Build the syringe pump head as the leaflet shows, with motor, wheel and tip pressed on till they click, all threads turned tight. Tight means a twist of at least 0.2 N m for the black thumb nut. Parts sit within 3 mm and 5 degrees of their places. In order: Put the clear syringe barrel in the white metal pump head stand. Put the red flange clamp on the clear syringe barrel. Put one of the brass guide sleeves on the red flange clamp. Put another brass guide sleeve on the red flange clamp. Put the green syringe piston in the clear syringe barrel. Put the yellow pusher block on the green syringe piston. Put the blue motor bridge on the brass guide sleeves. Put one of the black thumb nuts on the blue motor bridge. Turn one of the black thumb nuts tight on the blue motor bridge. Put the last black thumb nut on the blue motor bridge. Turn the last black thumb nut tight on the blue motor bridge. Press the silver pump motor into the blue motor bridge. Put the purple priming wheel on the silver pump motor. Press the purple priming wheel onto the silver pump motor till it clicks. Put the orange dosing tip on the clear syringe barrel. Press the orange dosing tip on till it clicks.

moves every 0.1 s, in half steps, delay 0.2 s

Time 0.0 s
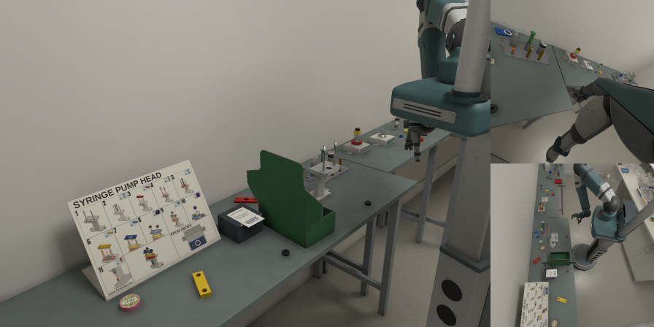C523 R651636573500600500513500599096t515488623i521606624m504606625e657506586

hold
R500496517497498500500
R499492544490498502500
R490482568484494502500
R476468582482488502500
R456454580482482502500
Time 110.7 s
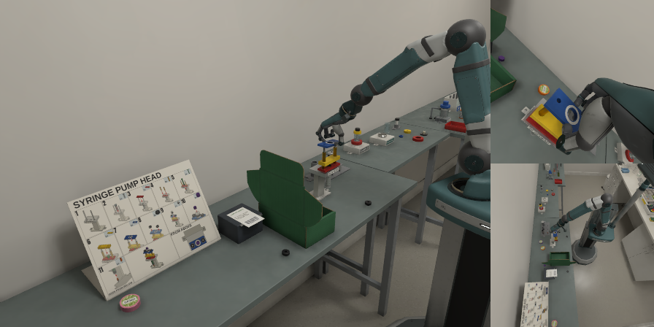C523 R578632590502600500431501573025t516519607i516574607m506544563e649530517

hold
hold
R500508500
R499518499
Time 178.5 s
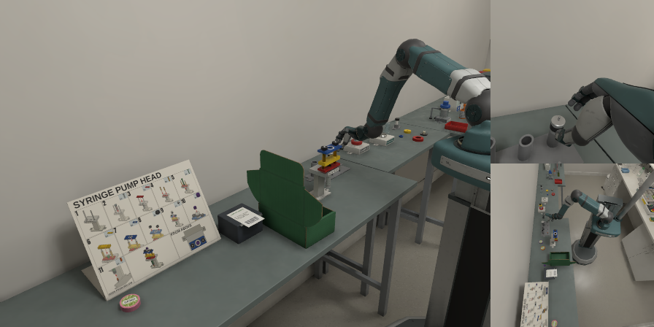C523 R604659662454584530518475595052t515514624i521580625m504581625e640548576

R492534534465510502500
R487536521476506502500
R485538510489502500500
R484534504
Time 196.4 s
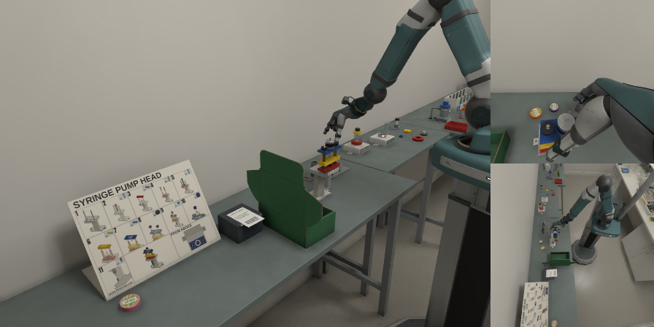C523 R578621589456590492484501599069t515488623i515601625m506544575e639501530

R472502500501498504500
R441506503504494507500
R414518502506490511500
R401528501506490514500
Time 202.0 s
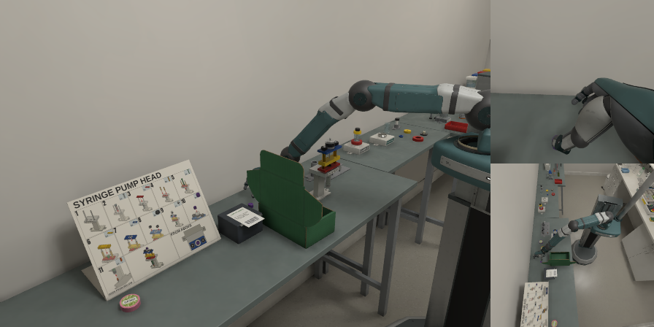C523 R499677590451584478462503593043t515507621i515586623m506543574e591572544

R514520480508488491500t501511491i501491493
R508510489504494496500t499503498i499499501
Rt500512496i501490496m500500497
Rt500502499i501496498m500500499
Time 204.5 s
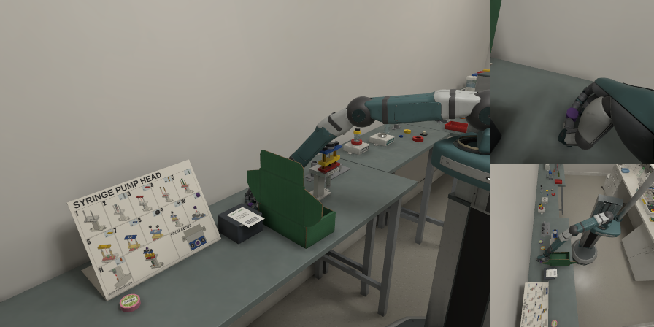C523 R497692583459588477452500588010t517528607i518562608m506543574e590585541

Rt501503498i501496497m500500497
R500496500t501505498i501495497
R501478501m500500497
R507456501t500505499i501494498m500500497
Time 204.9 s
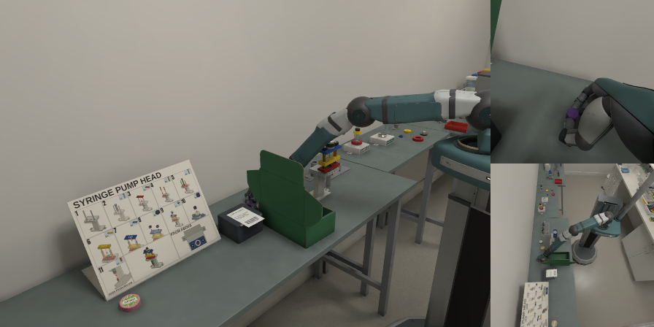C523 R497692583459588477452500588008t518530606i518561607m506543572e590585541

R525434503500502503500m500500497
R547420504500506503500t500504498m500500497
R562412505500506503500m500500497
R571414505500506500500
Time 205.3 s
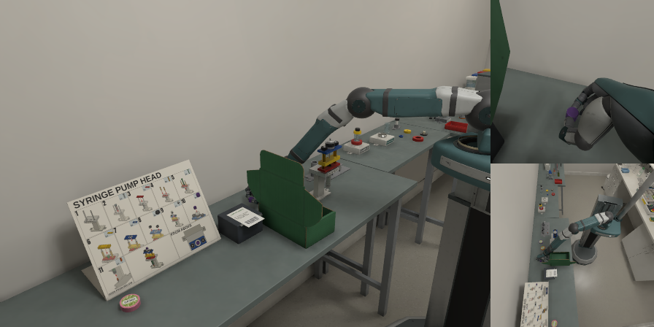C523 R501682583458588478453499588007t518530607i518562608m506543569e591569542

R574416505499508499500m500500497
R576418505499508499500
R579422505500508500500
R581422503500508500500m500501498
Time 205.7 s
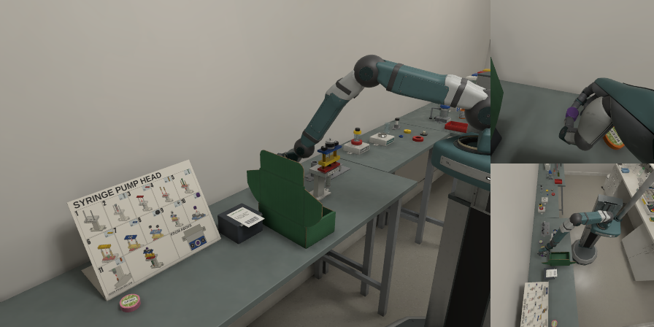C523 R515664585456587481458499591007t518531606i518562608m506543565e598546543

R582424505499510499500
R582424505499510499500
R584426506499510499500
R585428505500510497500
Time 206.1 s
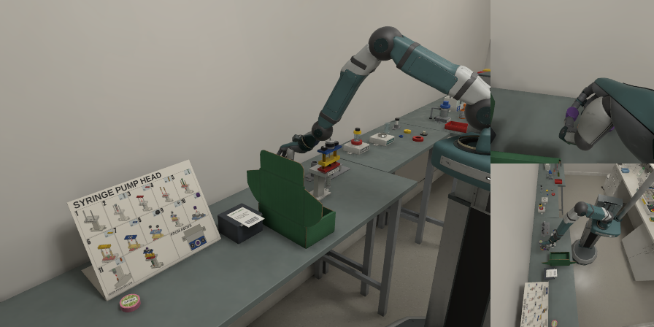C523 R532648586454587484464499593007t518531606i518562608m506544563e609527541

R586428506500510497500
R588430505499512499500
R589432506499514499500
R592436506499514499500
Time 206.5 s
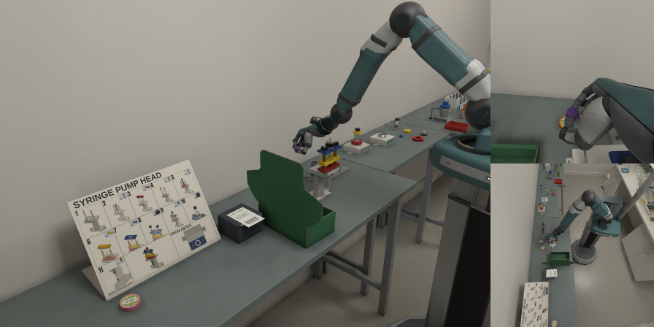C523 R550632588454588487471499596007t518531606i518562608m506544563e622512536

R592442506500514497500
R586454506500514497500
R568478505499510496500
R545502505497508497500
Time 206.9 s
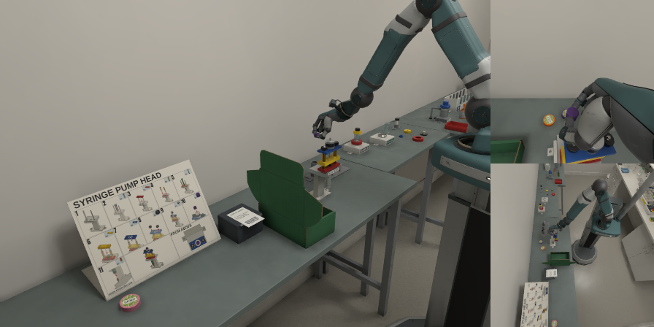C523 R568620589453588492481499598007t518531606i518562608m506544563e637501529

R523516505
R509522503
hold
R501504501
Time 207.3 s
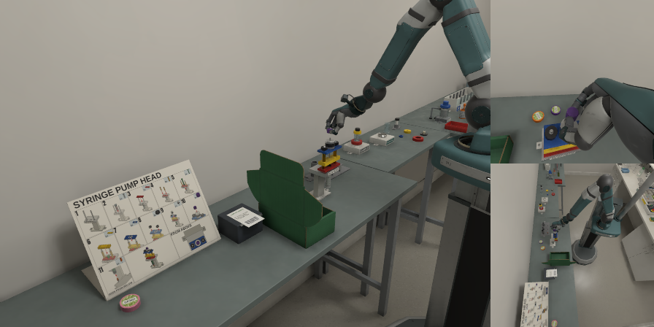C523 R576620589453588493486500599007t518531606i518562608m506544563e638501530

hold
Rt498503498i501493497m500501500
hold
R501504499501498499500
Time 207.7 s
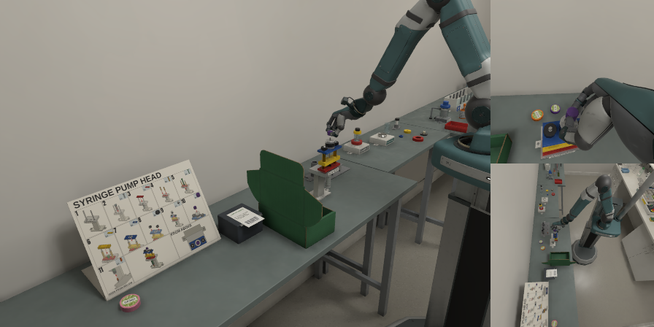C523 R577621590454588493486500599008t518531606i518562608m506545563e638501530

R500508497
R500508497
R500508500
R500508500
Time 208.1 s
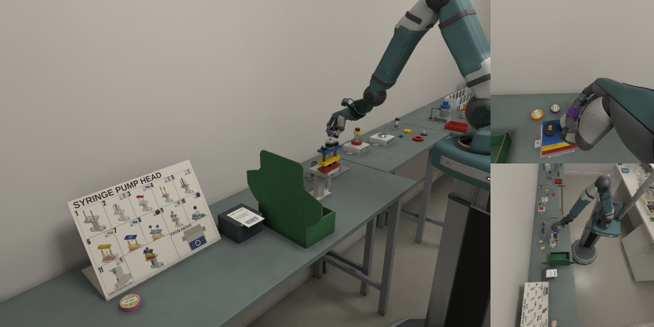C523 R577623589454589493485500599008t517531606i518562608m506545563e637502531

R500508500
R500508500
R500508500
hold
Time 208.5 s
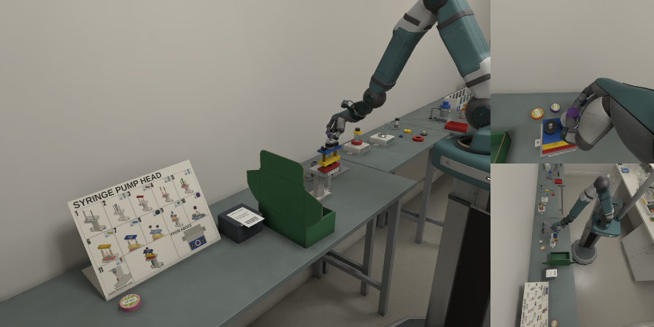C523 R577624589454589493485500599008t517531606i518562608m506545563e636503532

hold
hold
hold
R501504499
R500508497
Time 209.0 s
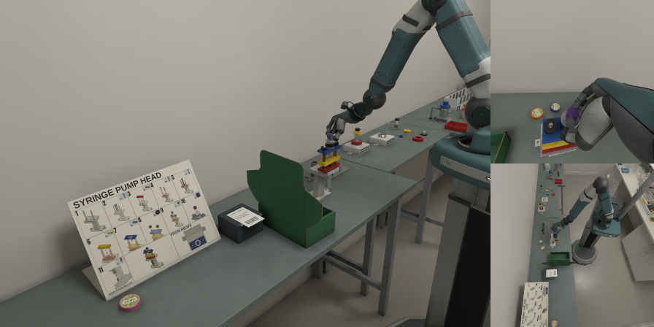C523 R577625589454589493485500599008t517531606i518562608m506545563e636503532

R500508497
hold
hold
hold
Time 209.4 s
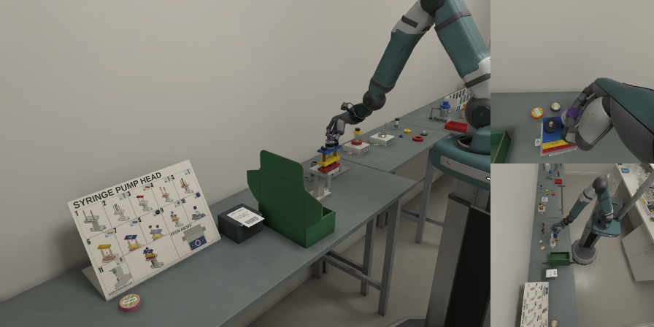C523 R577626589454589493485500599008t517531606i518562608m506545563e635504533

Rt501501499i501496498
Rt501500500i500499500
Rt500498500i500502500
Rt499495502i499504500
